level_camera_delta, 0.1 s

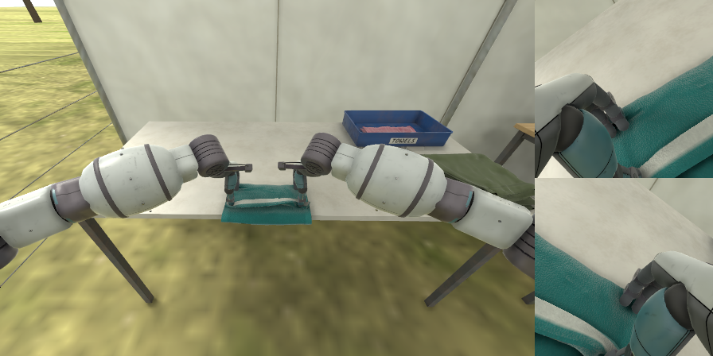R 115 524 564, 0 100 -6, 1 6 100, 67, tips 22 14 153, 30 101 154, 6 100 154. L -124 524 561, 1 100 -5, 0 -5 -100, 55, tips 22 -20 153, 30 -96 154, 6 -96 154. Base. Head 0 39. Camera 555, 0 63 78, 100 0 0

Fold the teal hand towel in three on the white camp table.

R501504498501500499503t499504501i500500501m500502501 L500502499500500501518t498509500i500490500m500491501 B500500500
